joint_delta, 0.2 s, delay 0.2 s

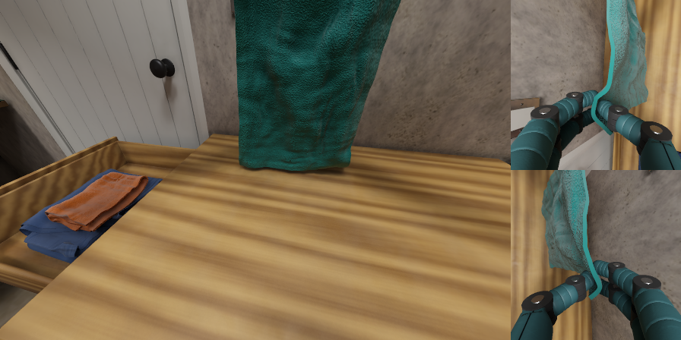R joints 89 61 -38 100 81 -92 58, 544 -162 1221, 54 26 -80, 84 -9 54, 0, tips 0 -8 145, 12 4 147, -12 3 147. L joints 113 57 -74 89 99 -68 49, 567 59 1222, 48 -36 -80, -83 9 -54, 0, tips 0 10 146, 12 -4 148, -12 -4 148. Torso joints 486. Base. Head 6 34. Camera 196 9 1060, 82 8 -56, 10 -99 0

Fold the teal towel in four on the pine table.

R460512501558516499543500t500527483i500478488m500478488 L484519480559507511534500t500471483i500524486m500524487 B500500500
